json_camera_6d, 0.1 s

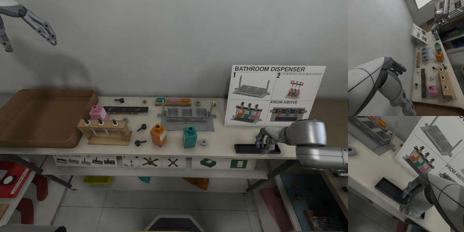R 387 143 670, 0 78 63, 0 -63 78, 17, tips 16 34 134, 25 67 135, 6 67 135, -11 43 72. L -454 -227 482, 0 63 77, -88 37 -30, 104, tips 9 10 133, 25 -112 135, 6 -113 135, -11 -113 131. Base. Head 1 51. Camera 652, 0 -63 -78
{"right": {"position": [0.387, 0.143, 0.670], "rotation": [-1.000, 0.001, 0.004, 0.002, -0.628, 0.778], "gripper": 0.017, "thumb": [0.016, 0.034, 0.134], "index": [0.025, 0.067, 0.135], "middle": [0.006, 0.067, 0.135], "ring": [-0.011, 0.043, 0.072]}, "left": {"position": [-0.454, -0.227, 0.482], "rotation": [0.479, 0.678, -0.557, -0.878, 0.374, -0.300], "gripper": 0.104, "thumb": [0.009, 0.010, 0.133], "index": [0.025, -0.112, 0.135], "middle": [0.006, -0.113, 0.135], "ring": [-0.011, -0.113, 0.131]}, "base": [0.000, 0.000, 0.000], "head": [0.019, 0.885]}

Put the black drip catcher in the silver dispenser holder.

{"right": {"position": [0.387, 0.145, 0.673], "rotation": [-1.000, 0.001, 0.005, 0.003, -0.628, 0.778], "gripper": 0.017, "thumb": [0.016, 0.034, 0.135], "index": [0.025, 0.067, 0.135], "middle": [0.006, 0.067, 0.135], "ring": [-0.010, 0.043, 0.071]}, "left": {"position": [-0.454, -0.227, 0.482], "rotation": [0.479, 0.678, -0.557, -0.878, 0.374, -0.300], "gripper": 0.104, "thumb": [0.009, 0.010, 0.133], "index": [0.025, -0.112, 0.135], "middle": [0.007, -0.113, 0.135], "ring": [-0.011, -0.113, 0.131]}, "base": [0.000, 0.000, 0.000], "head": [0.019, 0.885]}
